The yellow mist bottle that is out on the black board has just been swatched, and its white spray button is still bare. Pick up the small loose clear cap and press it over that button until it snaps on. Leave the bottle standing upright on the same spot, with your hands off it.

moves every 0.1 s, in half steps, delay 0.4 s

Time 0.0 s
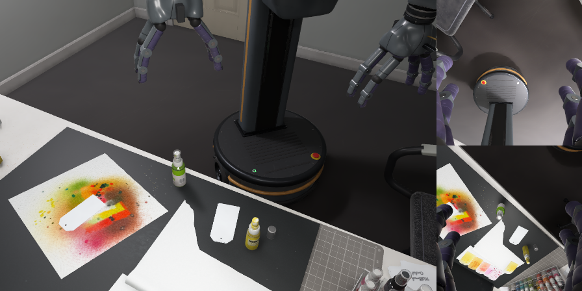C545 R479605422500600500595500531151t522413676i522587676m478587676r478413676e444549522 L605622424500600500405500469151t522588676i522412676m478412676r478588676e674569504

hold
Re497512497
Re491532492
Re488544489
Re489548487
Re492546488
Re494544487
Re495544487
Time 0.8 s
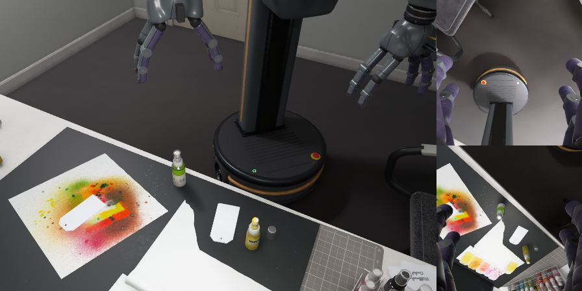C545 R479605422500600500595500531151t522413676i522587676m478587676r478413676e443555521 L605622424500600500405500469151t522588676i522412676m478412676r478588676e674569504

R501500502e497542486
Re498538488
Re501528489
Re501526489
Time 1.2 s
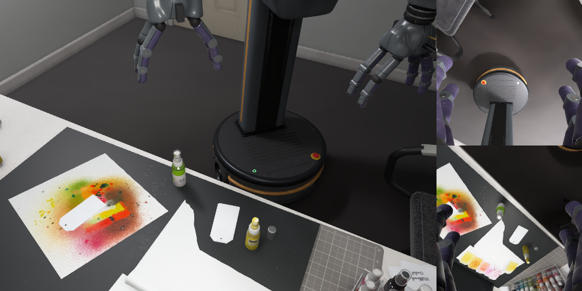C545 R479605422500600500595500531151t522413676i522587676m478587676r478413676e441565518 L605622424500600500405500469151t522588676i522412676m478412676r478588676e674569504

hold
Re500514494
hold
hold
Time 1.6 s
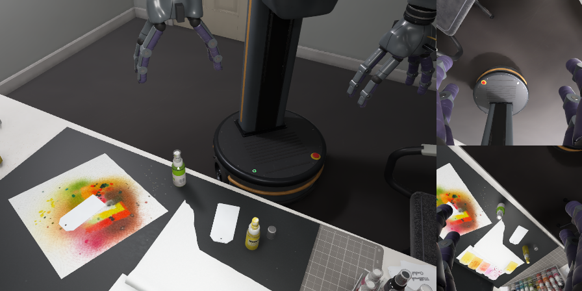C545 R479605422500600500595500531151t522413676i522587676m478587676r478413676e441572516 L605622424500600500405500469151t522588676i522412676m478412676r478588676e674569504

Re498510494
hold
hold
hold
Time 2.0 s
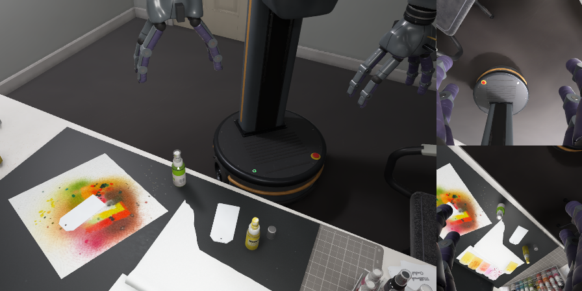C545 R479605422500600500595500531151t522413676i522587676m478587676r478413676e441573515 L605622424500600500405500469151t522588676i522412676m478412676r478588676e674569504

Re499506498
hold
hold
hold
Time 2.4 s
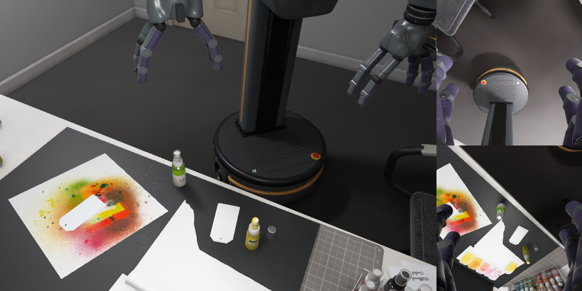C545 R479605422500600500595500531151t522413676i522587676m478587676r478413676e441575514 L605622424500600500405500469151t522588676i522412676m478412676r478588676e674569504

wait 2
Re499502498
hold
Re499502498
hold
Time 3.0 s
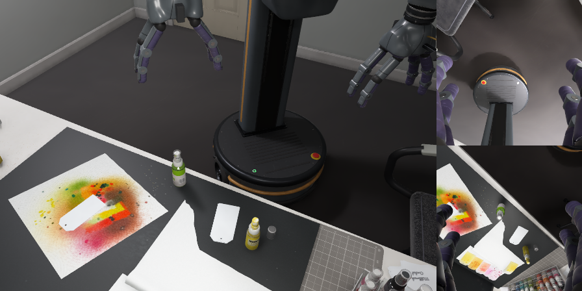C545 R479605422500600500595500531151t522413676i522587676m478587676r478413676e441575514 L605622424500600500405500469151t522588676i522412676m478412676r478588676e674570504

Re499500498
Rt500502500i500499500m500499500r500501500e499502498
R506502494500498500500t500510500i500490500m500490500r500510500
R513504487499496498500t500512500i500488500m500488500r500512500
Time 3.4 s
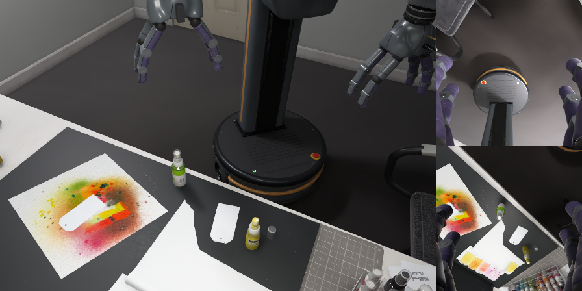C545 R479605422500600500595500531151t522413676i522587676m478587676r478413676e441576514 L605622424500600500405500469151t522588676i522412676m478412676r478588676e674570504

R527510474499492498500t500510500i500489500m500489500r500511500
R543516458497484497500t500507499i500490499m500490499r500510499
R557522444496476495500t500505500i500489500m500489500r500511500
R566524435496470493500t500505500i500489500m500489500r500511500e533512442
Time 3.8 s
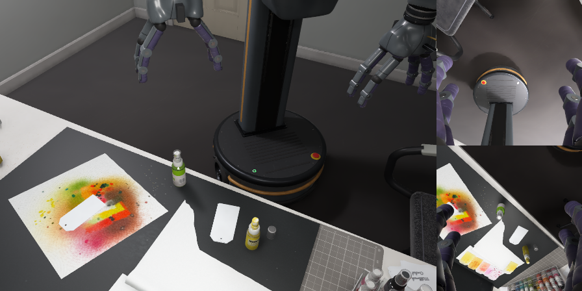C545 R480606421500600500595500532142t522419676i522581677m478581677r478419677e442578512 L605622424500600500405500469151t522588676i522412676m478412676r478588676e674570504

R568526434494466494500t500507500i500495500m500495500r500505500e523452462 Le498496501
R568524432491462492500t500508500i500496500m500496500r500504500
R575530423492454488500t500508500i500496500m500496500r500504500
R580532413489448487500t500501500i500491500m500491500r500509500
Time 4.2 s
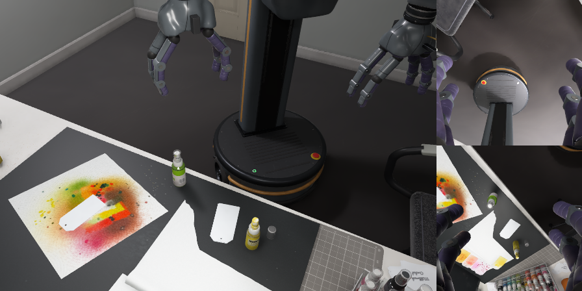C545 R490610411504600499589497545118t522429676i522567676m478567676r478433676e449585500 L605622424500600500405500469151t522588676i522412676m478412676r478588676e674569504

R573534422490452489500t500497500i500499500m500499500r500501500
R556532441493462492500t500500501i500497500m500497500r500503500
R545530453492466490500t500504500i500502500m500502500r500498500
R546530455492466490500
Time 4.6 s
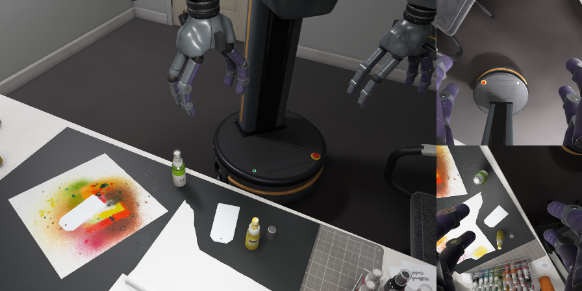C545 R502614399510599497576494565103t522438676i522561676m478561676r478439676e455581490 L605622425500600500405500469151t522588676i522412676m478412676r478588676e674569504

R545534453492466490500
R546540450493464492500
R544546451493464492500i500501500m500501500
R543550453493466492500
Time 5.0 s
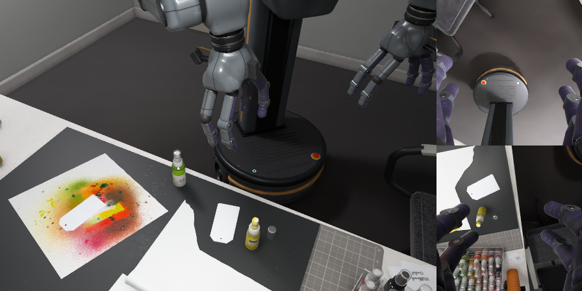C545 R514621385518598497552493585100t522439676i522558676m478558676r478442676e464583481 L605622424500600500405500469151t522588676i522412676m478412676r478588676e674569504

R541556454492466490500
R540564457492466490500
R536578458493466492500
R533590459494468494500
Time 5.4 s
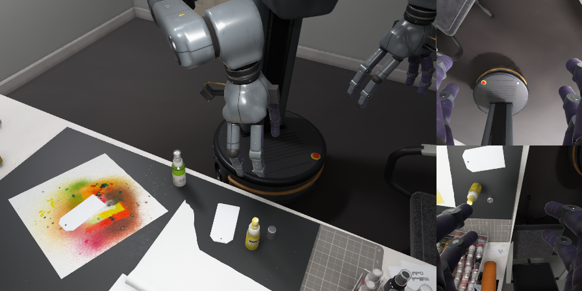C545 R525630374525597499526494596099t522441676i522559676m478559676r478441676e476586472 L606622424500600500405500469151t522588676i522412676m478412676r478588676e674569504

R525590468494474494500
R516582478496480495500
R506562487497488497500
R502540495
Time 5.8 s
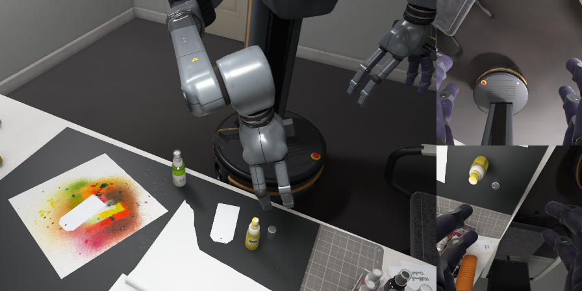C545 R533645365531595503499497600099t522441676i522559676m478559676r478441676e491591465 L605622424500600500405500469151t522588676i522412676m478412676r478588676e674569504

R497522499
R497508499
hold
hold
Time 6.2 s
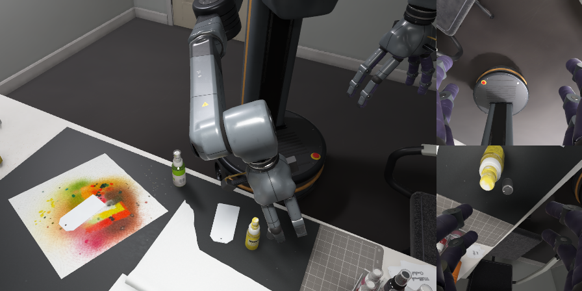C545 R537660360534594506485499599099t522441676i522559676m478559676r478441676e502594462 L605622424500600500405500469151t522588676i522412676m478412676r478588676e674569504

R501506502t500502500i500499500m500499500r500501500
R501514502t500510500i500490500m500490500r500510500
R503526501t500512500i500489500m500489500r500512500
R504538501i500488500m500488500r500512500
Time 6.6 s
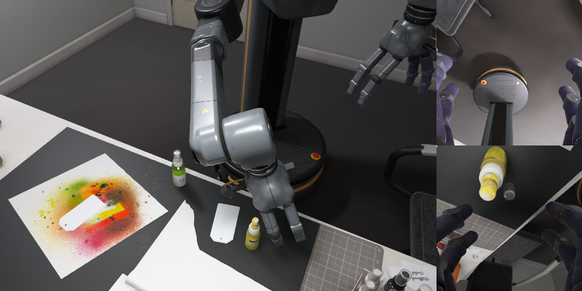C545 R537662360534594505486500599099t522441676i522559676m478559676r478441676e502595462 L605622424500600500405500469151t522588676i522412676m478412676r478588676e674569504

R507544502t500508500i500488500m500488500r500512500
R505540502t500511500i500488500m500488500r500512500
R503530501t500511500i500488500m500488500r500512500
R502518499t500512500i500488500m500488500r500512500
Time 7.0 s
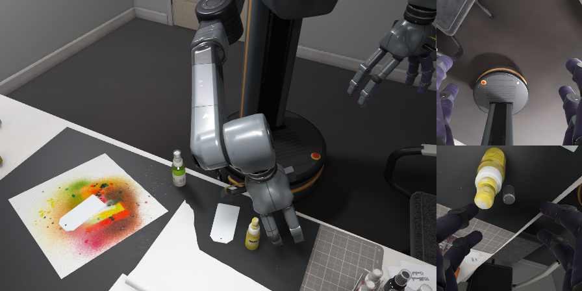C545 R537668360534594505486500599078t522452676i522549676m478549676r478452676e503597462 L605622424500600500405500469151t522588676i522412676m478412676r478588676e674569504

Rt500512500i500488500m500488500r500513500
R500502500t500513500i500487500m500487500r500513500
Rt500513500i500487500m500487500r500513500
Rt500513500i500487500m500487500r500513500
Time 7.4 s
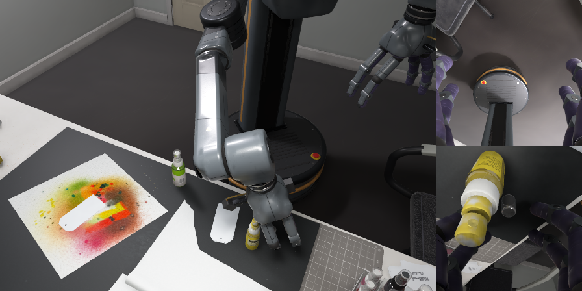C545 R538675360534594505486500599051t522465676i522535676m478535676r478466676e506599462 L605622424500600500405500469151t522588676i522412676m478412676r478588676e674569504

R500498500t500503499i500495499m500495499r500505499
Rt500512495i500482493m500482493r500518493
Rt500522489i500468483m500470484r500530484
Rt500529485i500460477m500463478r500537478
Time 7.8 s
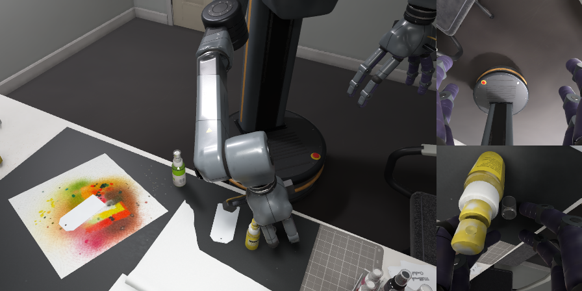C545 R538675360534594505486500599019t522481676i522520676m478520676r478481676e506599462 L605622424500600500405500469151t522588676i522412676m478412676r478588676e674569504

Rm500471482r500529482
Rt500528485i500460477m500471482r500529482
R501498502t500528486
R501490502
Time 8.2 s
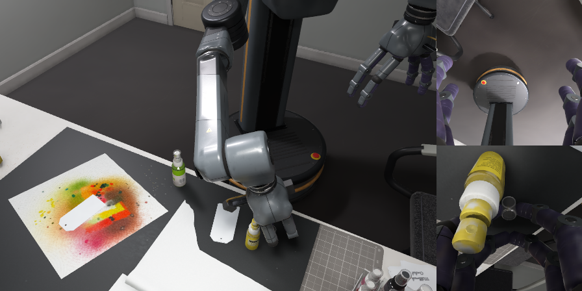C545 R538675360534594505486500599013t522484675i522517675m478507671r478494671e506599462 L605622424500600500405500469151t522588676i522412676m478412676r478588676e674569504

R500478500
R500458500
R503438501500502500500
R503424501499508503500
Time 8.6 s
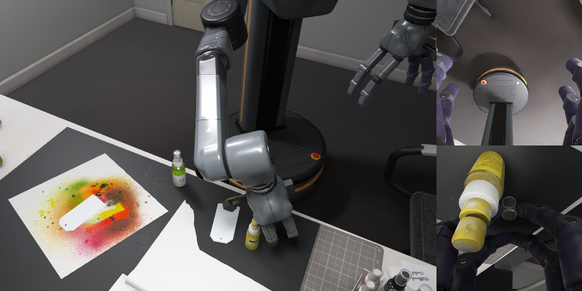C545 R538674361534594505486500599013t522484675i522517675m478507671r478494671e505599462 L605622424500600500405500469151t522588676i522412676m478412676r478588676e674569504

R501420502500516506500
R494428496501524508500
R488440489501530510500
R477456482502532512500
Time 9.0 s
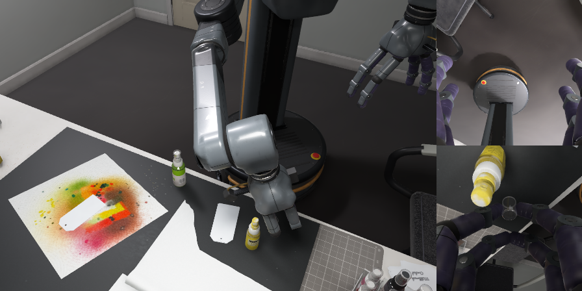C545 R538662360533594503489500599013t522485675i522517675m478507671r478494671e499595463 L605622424500600500405500469151t522588676i522412676m478412676r478588676e674569504

R468472475501532510500
R466490474503526508500
R468500475501520508500
R476506481500512506500
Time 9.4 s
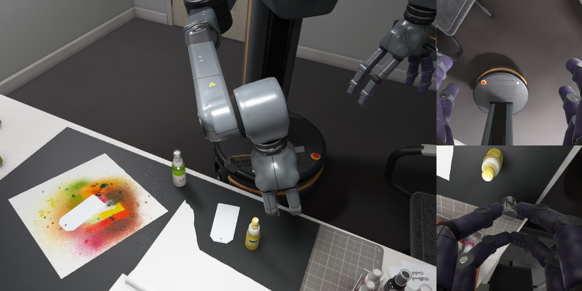C545 R535648358526597498510500599013t522485675i522517675m478507671r478494671e495589463 L605622424500600500405500469151t522588676i522412676m478412676r478588676e674569504

R483506489499508504500
hold
R497500499
hold
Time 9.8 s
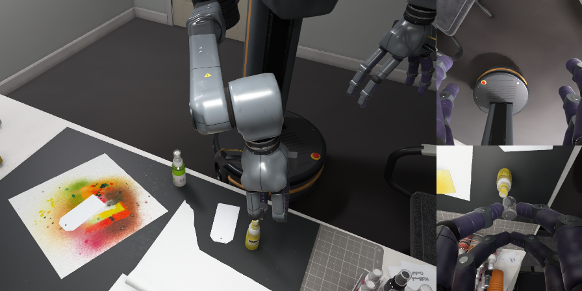C545 R528648353520598495526499597013t522485675i522517675m478507671r478494671e501586461 L605622424500600500405500469151t522588676i522412676m478412676r478588676e674569504

hold
hold
hold
R500504500
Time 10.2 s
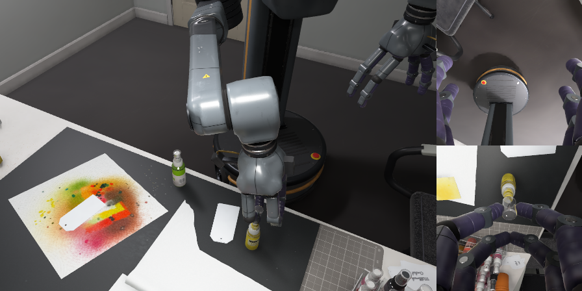C545 R527648352519598495528500596013t522485675i522517675m478507671r478494671e502586461 L605622424500600500405500469151t522588676i522412676m478412676r478588676e674569504

R499508498
R500512500
R502514499
R502516499
R504514501
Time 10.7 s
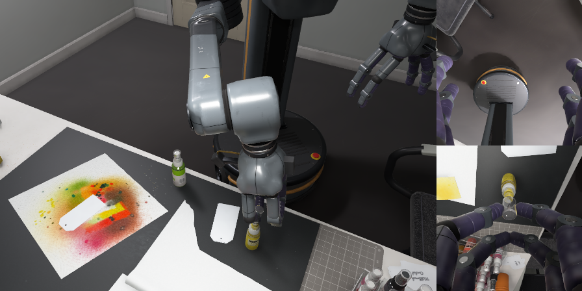C545 R527649352519598495528500596013t522485675i522517675m478507671r478494671e502586461 L605622424500600500405500469151t522588676i522412676m478412676r478588676e674569504

R504512501
R502510499
R500510500
R500508500499500498500
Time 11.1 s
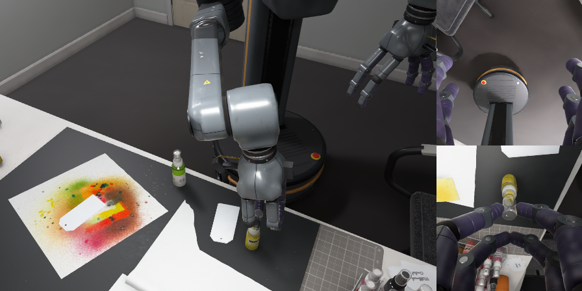C545 R527652352519598495528500596013t522485675i522517675m478507671r478494671e503588461 L605622424500600500405500469151t522588676i522412676m478412676r478588676e674569504

R496506501497500492500
R492504503497500484500
R489502504495500480500
R491500503494500483500
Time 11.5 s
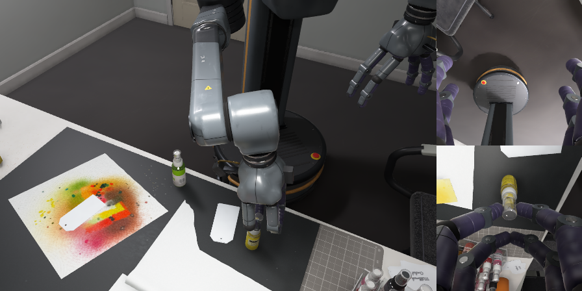C545 R528655352519598495528500596013t522485675i522517675m478507671r478494671e503588461 L605622424500600500405500469151t522588676i522412676m478412676r478588676e674569504

R494500502496500489500
hold
hold
hold
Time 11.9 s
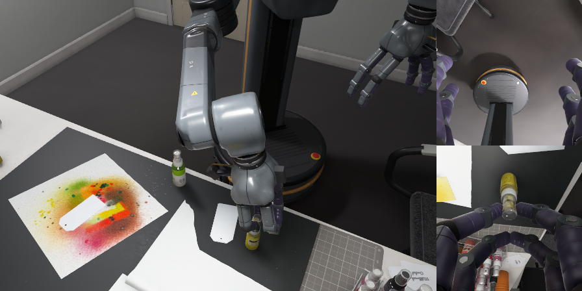C545 R526655352530595492528500596013t522485675i522517675m478507671r478494671e495592464 L605622424500600500405500469151t522588676i522412676m478412676r478588676e674569504

R500506500
R498512501
R500514500
R500516500
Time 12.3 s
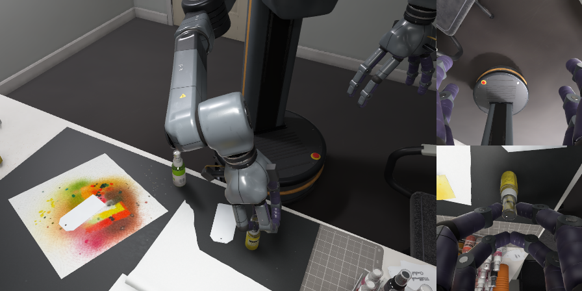C545 R526655352533594491528500596013t522485675i522517675m478507671r478494671e494593464 L606622424500600500405500469151t522588676i522412676m478412676r478588676e674569504

R500518500
R498520501
hold
R500516500
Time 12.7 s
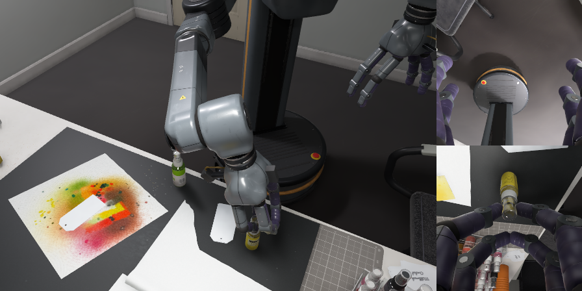C545 R526656352533594490528500596013t522485675i522517675m478507671r478494671e495593464 L605622424500600500405500469151t522588676i522412676m478412676r478588676e674569504

R500508500
R498500501
R498498501
hold
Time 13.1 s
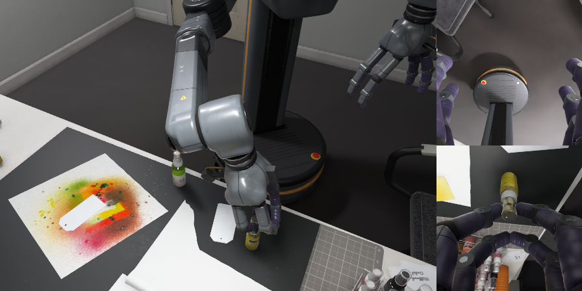C545 R526657352533594490528500596013t522484675i522517675m478507671r478494671e495593464 L605622425500600500405500469151t522588676i522412676m478412676r478588676e674569504

hold
hold
Rt500521490i500468484m500477487r500522487
Rt500507497i500489496m500492496r500508496
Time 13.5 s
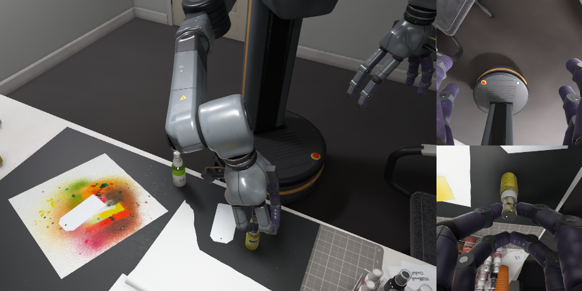C545 R526656352533594491528500596013t522484675i522517675m478507671r478494671e494593464 L605622424500600500405500469151t522588676i522412676m478412676r478588676e674569504

Rt500499500i500501500m500501500r500499500
R500500500t500498500i500502500m500502500r500498500
Rt500497500i500503500m500503500r500497500
Rt500496500i500503500m500503500r500497500
Rt500487500i500512500m500516502r500483502
Rt500483500i500517500m500524503r500475503
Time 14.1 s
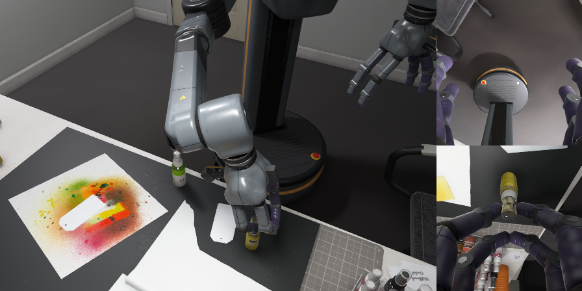C545 R526656352533594491528500596018t522482675i522519675m478509672r478492672e494593464 L605622424500600500405500469151t522588676i522412676m478412676r478588676e674569504

Rt500487500i500514500m500522503r500477503
Rt500494501
Rt500498501m500506501r500494501
Rr500497501
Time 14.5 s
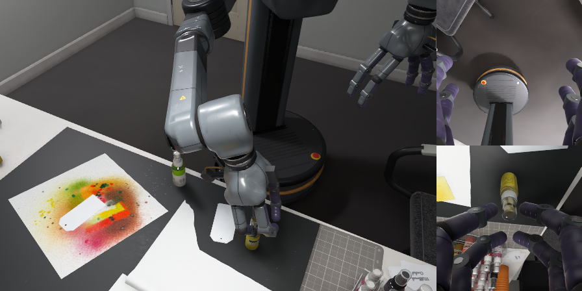C545 R526656352533594491528500596040t522469675i522529675m478523674r478478674e494593464 L605622424500600500405500469151t522588676i522412676m478412676r478588676e674569504

R500498500
R492492503m500501500
R485486505
R469474508
R456464513
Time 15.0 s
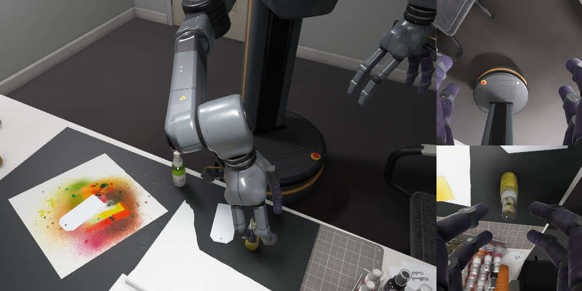C545 R526656352533594491528500596055t522463676i522537675m478536676r478464676e494593464 L605622424500600500405500469151t522588676i522412676m478412676r478588676e674569504

R444452515
R438446517
R440450516
R448458516
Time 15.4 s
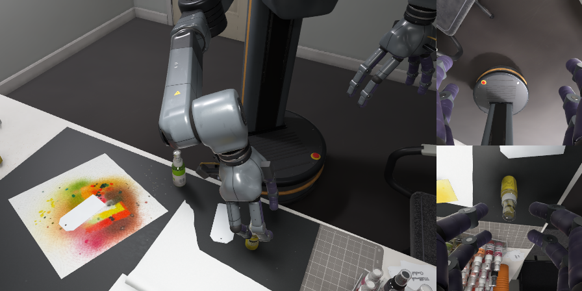C545 R521652354533594490528500596055t522463676i522537675m478537676r478463676e488592466 L605622424500600500405500469151t522588676i522412676m478412676r478588676e674569504

R463468510
R475478508
hold
R496498501
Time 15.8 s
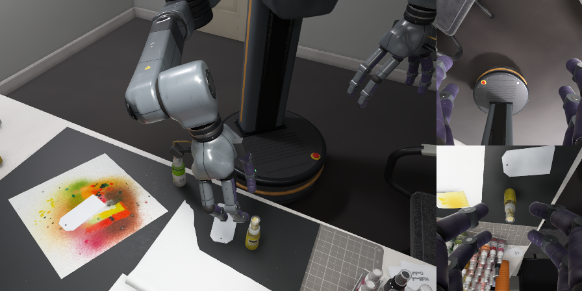C545 R508641357533594490528500596055t522463676i522537675m478537676r478463676e480588470 L605622424500600500405500469151t522588676i522412676m478412676r478588676e674569504

R500500500
hold
hold
hold
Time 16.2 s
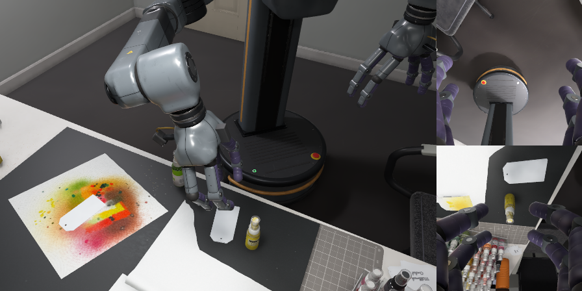C545 R504638359533594490528500596055t522463676i522537675m478537676r478463676e479587470 L605622424500600500405500469151t522588676i522412676m478412676r478588676e674569504

hold
hold
hold
hold
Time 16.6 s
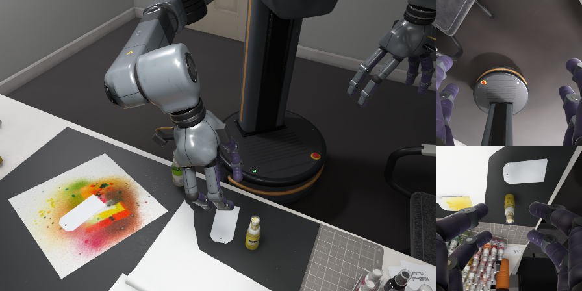C545 R503638359533594491528500596055t522463676i522537675m478537676r478463676e479587470 L605622424500600500405500469151t522588676i522412676m478412676r478588676e674569504

hold
hold
hold
hold
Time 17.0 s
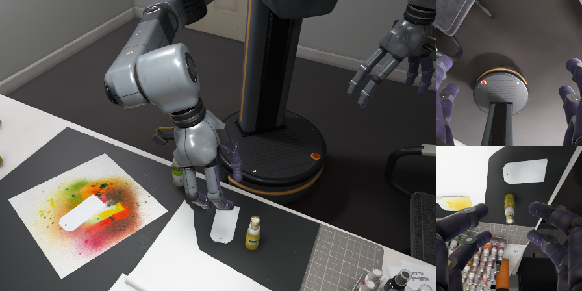C545 R503638359533594491528500596055t522463676i522537675m478537676r478463676e479587470 L605622424500600500405500469151t522588676i522412676m478412676r478588676e674569504

done
